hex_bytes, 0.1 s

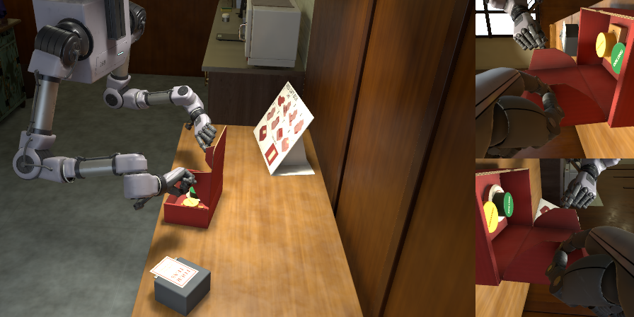R -97 815 1220, 82 57 11, 2 -21 98, 0, tips 32 78 94, 27 111 120, 5 40 64, -11 37 58, -27 36 54. L -42 815 1549, 74 57 -36, 30 20 93, 0, tips 33 -78 94, 27 -111 121, 5 -40 64, -11 -37 59, -27 -36 55. Base. Camera 1763, 2 49 87, 100 -5 0

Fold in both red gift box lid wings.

7F67AF7EB800800800FFF8008008007FD7E58148008008008008008008008008007F88477ED800800800FFF800800800800800800800800800800800800800800800800800800
